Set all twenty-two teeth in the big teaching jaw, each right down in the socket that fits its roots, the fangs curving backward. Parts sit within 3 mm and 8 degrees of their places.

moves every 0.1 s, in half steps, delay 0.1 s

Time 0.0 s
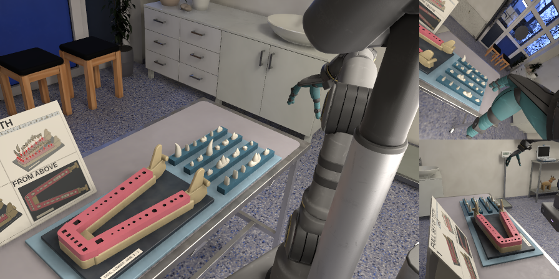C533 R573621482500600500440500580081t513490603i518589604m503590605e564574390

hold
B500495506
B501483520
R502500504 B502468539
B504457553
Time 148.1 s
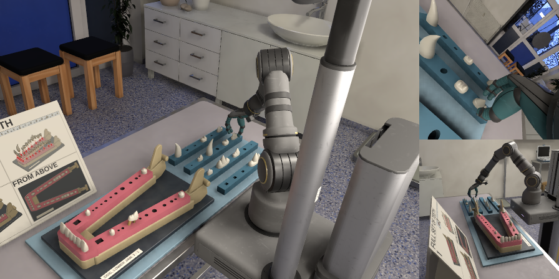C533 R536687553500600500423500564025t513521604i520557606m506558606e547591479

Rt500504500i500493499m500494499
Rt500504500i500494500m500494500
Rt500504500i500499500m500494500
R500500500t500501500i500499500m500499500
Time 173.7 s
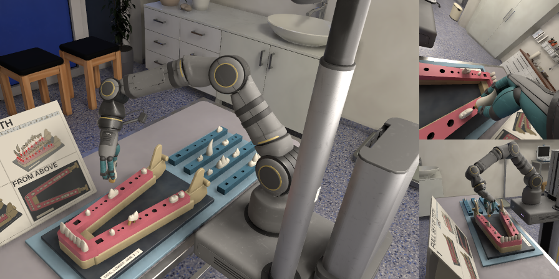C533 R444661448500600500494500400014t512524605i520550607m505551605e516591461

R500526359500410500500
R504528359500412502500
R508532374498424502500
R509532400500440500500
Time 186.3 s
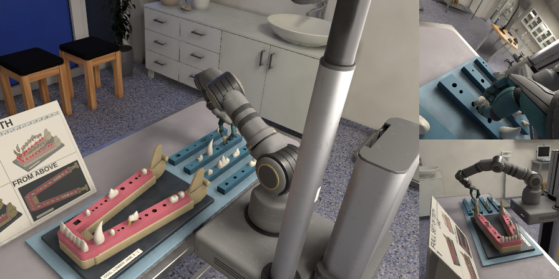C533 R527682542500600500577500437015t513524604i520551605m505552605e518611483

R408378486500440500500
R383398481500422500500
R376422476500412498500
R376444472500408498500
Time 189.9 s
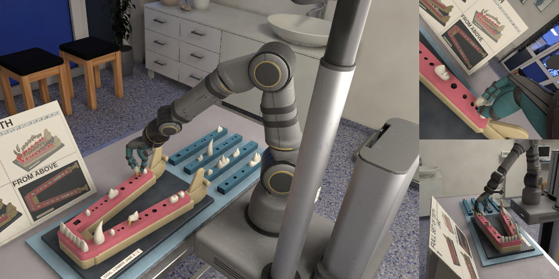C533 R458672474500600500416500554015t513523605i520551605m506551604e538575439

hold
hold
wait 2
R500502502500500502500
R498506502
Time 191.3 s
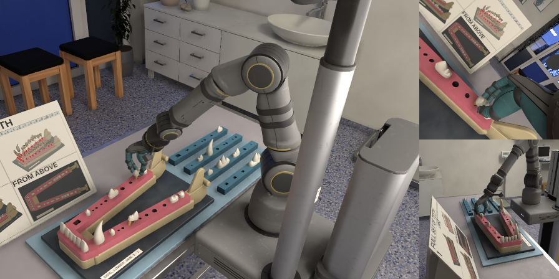C533 R458676474500600500416500554015t513523605i520551605m506551604e534576438

R500514502
R500514502
R500512502
hold
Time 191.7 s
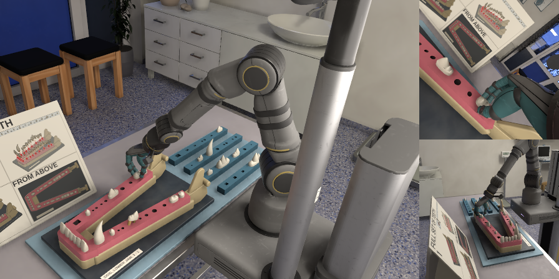C533 R458678474500600500416500554015t513523605i520551605m506551604e532576438

hold
hold
R500498502t500504499m500499500
Rt500502500i500499500
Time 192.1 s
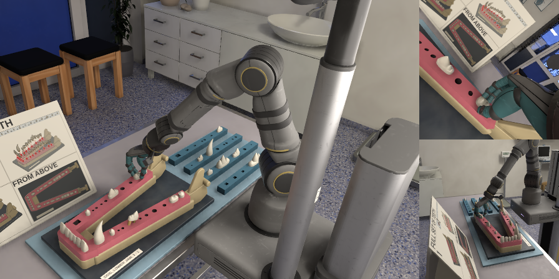C533 R458679474500600500416500554015t513523605i520551605m506551604e531577437

Rt500499500i500501500m500501500
R500496502
Rt500498500i500502500m500502500
R500494502t500498500i500503500m500503500
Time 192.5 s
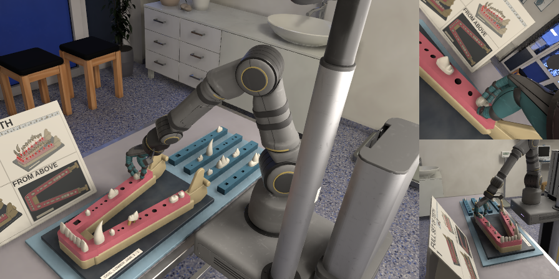C533 R458678474500600500416500554018t513522605i520552605m506552605e531577437

R500480500t500496500i500504500m500504500
R500460504t500496500i500508500m500507500
R502434518i500506500
R504416540t500502500i500501500m500501501
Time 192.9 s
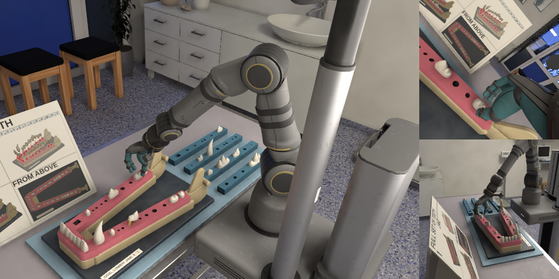C533 R457675474500600500416499554027t513518605i520558606m506558605e534576438

R509416576
R514426609500502500500
R520444639
R525462654500502500500
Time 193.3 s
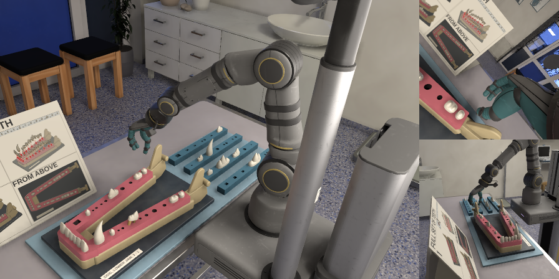C533 R459662487500600500417499555025t513520605i520558605m506558606e541574441

R532476659500502500500
R540488660500504500500
R548498658
R556504657502504500500
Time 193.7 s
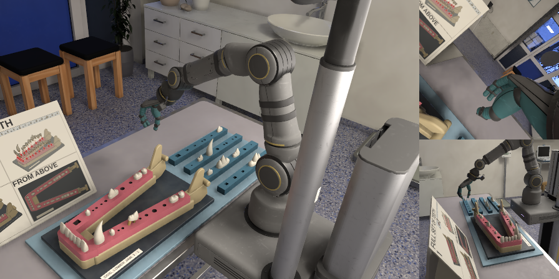C533 R464658513500600500418500557024t513521605i520557605m506557606e538576449

R565512652502504500500
R575518645502504500500
R588526637500506500500
R597530628
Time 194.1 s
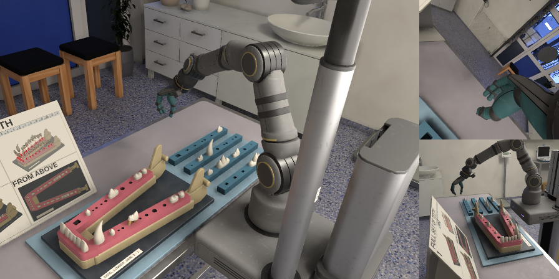C533 R475660538500600500419500558024t513521605i520557605m506557606e536581462

R610538614500506500500
R620544601502506500500
R630550584502506500500
R637554569502506502500
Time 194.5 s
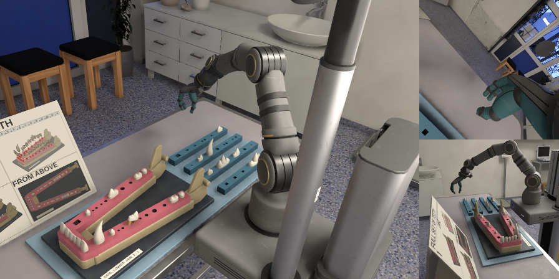C533 R494666556500600500421500561024t513521605i520557605m506557606e540588474

R634560549
R626564532500504500500
R601560519500504500500
R569552508
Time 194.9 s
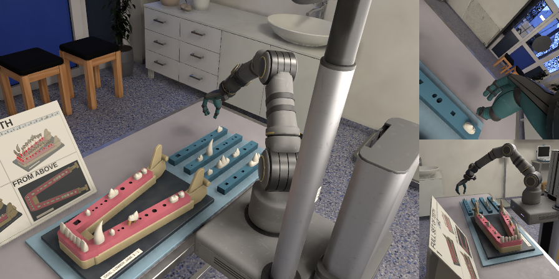C533 R515676564500600500422500563024t513521605i520557605m506557606e550593481

R537534504
R516518500
hold
hold
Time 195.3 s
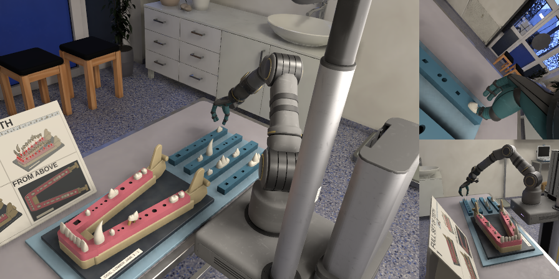C533 R522682565500600500423500563024t513521605i520557605m506557606e554595484

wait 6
R500518498
R500534498500502498500
R500544496
R500542498t500505500i500497500m500496500
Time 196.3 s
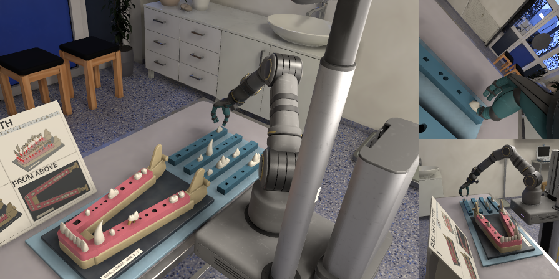C533 R522684565500600500423500564024t513521605i520557605m506557606e555596484

R500530498500500500500t500507500i500495500m500494500
R500520500i500494500
Rt500507500i500494500m500494500
Rt500506500i500494500m500494500
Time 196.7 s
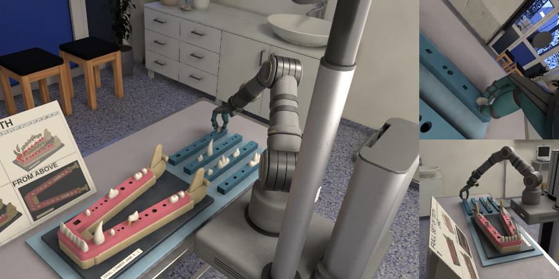C533 R522690564500600500423500564014t513526605i520553606m506553606e555598486

Ri500494500m500494500
Rt500505498i500498499m499498499
Rt500509496i499497498m499497497
Rt501510496
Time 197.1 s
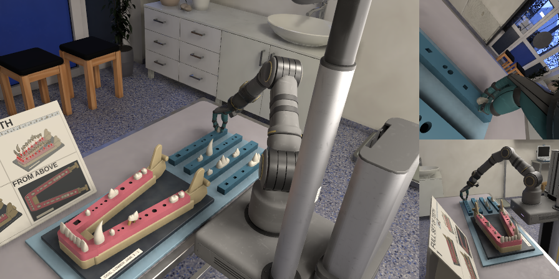C533 R522690565500600500423500564009t513527606i520549606m506549606e555598487

hold
hold
R500480500m500496499
R498460498
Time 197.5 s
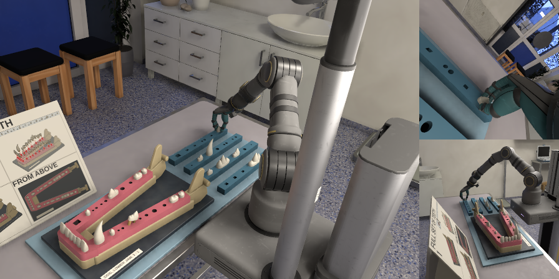C533 R522690564500600500423500564009t513529604i520550605m505550605e555599487

R483436490
R461426478
R427428458500498500500
R398436437500496500500
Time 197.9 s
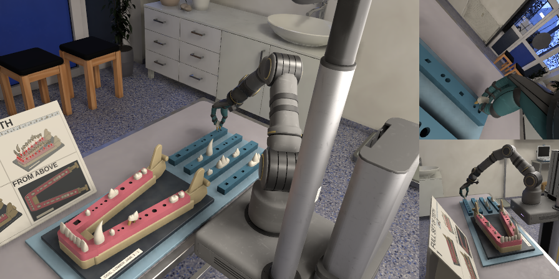C533 R520682563500600500423500564009t513529604i520550605m505550606e553594483

R380446419t500507498i499495499
R373452410500496500500
R376458401498496500500
R380460397498496500500
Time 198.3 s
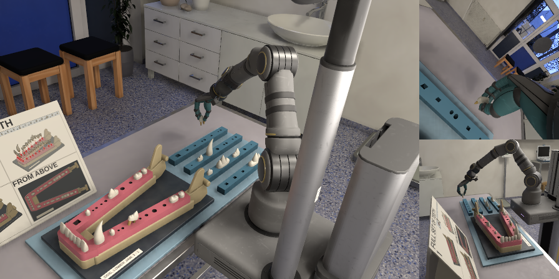C533 R502672552500600501422500563009t513529604i520550606m505550606e546586473

R385464388498496500500
R388466384500494500500
R394470379
R397472375500496500500
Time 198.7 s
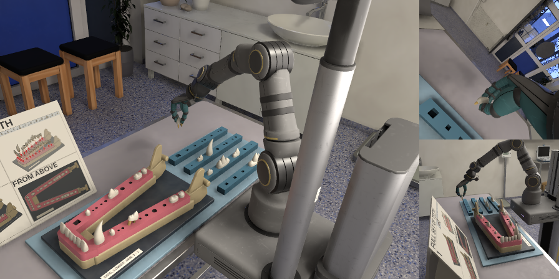C533 R483666534500600500421500561009t513529605i520550606m505550606e540580462

R405474370498496500500
R410476365498496500500
R416480361498496500500
R422484358498496500500
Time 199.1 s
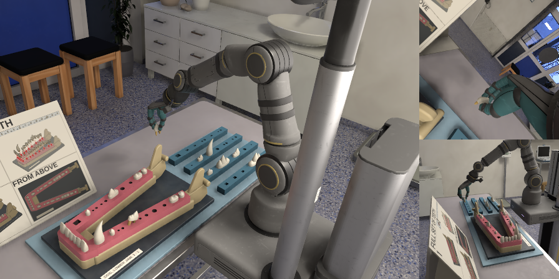C533 R466662513500600500419500559009t513529605i520550606m505550606e537577451

R425486353500496502500
R431490353500496502500
R437494348
R443500347498496500500
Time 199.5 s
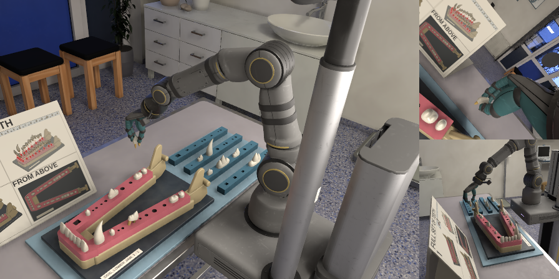C533 R453659489500600501418500557009t513529605i520550606m505550606e537575442

R446508345498496500500
R453518348
R458534356
R465548369500498500500
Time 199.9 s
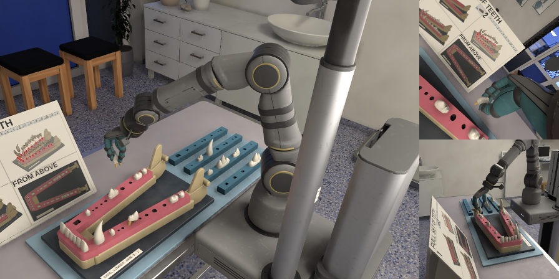C533 R444660463500600500416500555009t513529605i520550606m505550606e535575437

R477558404
R487556441
R495540472498498502500
hold
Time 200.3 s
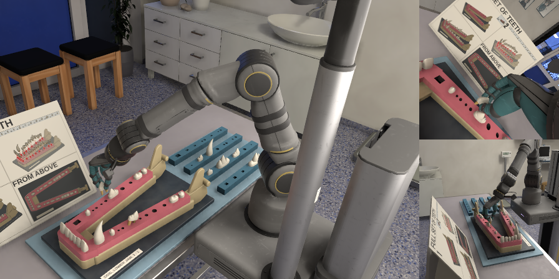C533 R439670445500600501416500554009t513529605i520550606m505550606e527578432

hold
hold
hold
hold
hold
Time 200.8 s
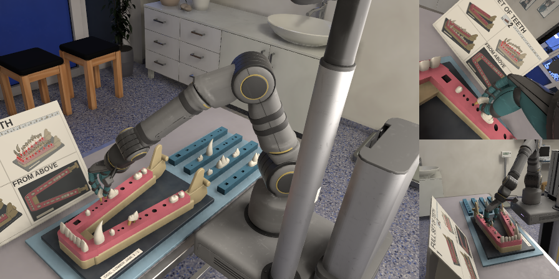C533 R439671444500600500416500554009t513529605i520550606m505550606e526579432

R502498504
hold
hold
R500500504
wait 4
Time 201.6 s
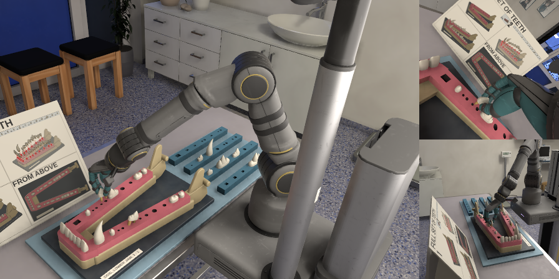C533 R439671444500600500416500554009t513529605i520550606m505550606e527578432

R498502500500502498500
R496506500
R496512500
R500514502
R500514502
